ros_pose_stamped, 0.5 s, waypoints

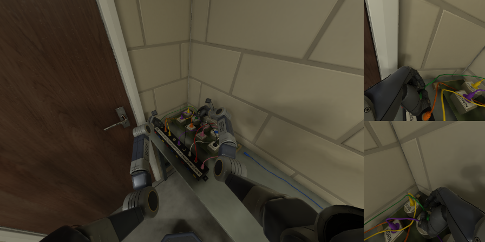R 787 -165 96, 33 70 -63, 90 -43 0, 3, tips 17 34 107, 18 60 108, 6 43 74, -10 40 66, -22 39 60. L 737 77 73, 45 -64 -63, -82 -57 -1, 2, tips 17 -35 107, 18 -60 108, 7 -43 74, -10 -40 66, -21 -39 60. Base. Camera 119 -8 624, 75 -6 -66, -8 -100 0
right_pose: {position: {x: 0.7865, y: -0.1649, z: 0.0962}, orientation: {x: -0.762, y: -0.483, z: -0.364, w: 0.230}}
right_gripper: {position: 0.0028}
right_thumb: {thumb_x: 0.0175, thumb_y: 0.0342, thumb_z: 0.1066}
right_index: {index_x: 0.0180, index_y: 0.0604, index_z: 0.1082}
right_middle: {middle_x: 0.0061, middle_y: 0.0435, middle_z: 0.0738}
right_ring: {ring_x: -0.0100, ring_y: 0.0402, ring_z: 0.0659}
right_little: {little_x: -0.0215, little_y: 0.0388, little_z: 0.0600}
left_pose: {position: {x: 0.7367, y: 0.0775, z: 0.0727}, orientation: {x: 0.798, y: -0.420, z: 0.383, w: 0.198}}
left_gripper: {position: 0.0015}
left_thumb: {thumb_x: 0.0173, thumb_y: -0.0349, thumb_z: 0.1066}
left_index: {index_x: 0.0182, index_y: -0.0595, index_z: 0.1082}
left_middle: {middle_x: 0.0065, middle_y: -0.0432, middle_z: 0.0737}
left_ring: {ring_x: -0.0097, ring_y: -0.0402, ring_z: 0.0658}
left_little: {little_x: -0.0214, little_y: -0.0389, little_z: 0.0597}
base: {forward: 0.0000, left: 0.0000, turn_left: 0.000}

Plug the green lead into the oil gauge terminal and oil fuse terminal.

right_pose: {position: {x: 0.7866, y: -0.1654, z: 0.0937}, orientation: {x: -0.762, y: -0.483, z: -0.365, w: 0.230}}
right_gripper: {position: 0.0000}
right_thumb: {thumb_x: 0.0175, thumb_y: 0.0375, thumb_z: 0.1067}
right_index: {index_x: 0.0189, index_y: 0.0511, index_z: 0.1084}
right_middle: {middle_x: 0.0061, middle_y: 0.0435, middle_z: 0.0732}
right_ring: {ring_x: -0.0101, ring_y: 0.0402, ring_z: 0.0658}
right_little: {little_x: -0.0210, little_y: 0.0389, little_z: 0.0592}
left_pose: {position: {x: 0.7366, y: 0.0778, z: 0.0697}, orientation: {x: 0.798, y: -0.420, z: 0.383, w: 0.198}}
left_gripper: {position: 0.0000}
left_thumb: {thumb_x: 0.0173, thumb_y: -0.0388, thumb_z: 0.1067}
left_index: {index_x: 0.0196, index_y: -0.0504, index_z: 0.1074}
left_middle: {middle_x: 0.0065, middle_y: -0.0432, middle_z: 0.0734}
left_ring: {ring_x: -0.0097, ring_y: -0.0402, ring_z: 0.0660}
left_little: {little_x: -0.0211, little_y: -0.0392, little_z: 0.0590}
base: {forward: -0.0001, left: 0.0002, turn_left: 0.000}
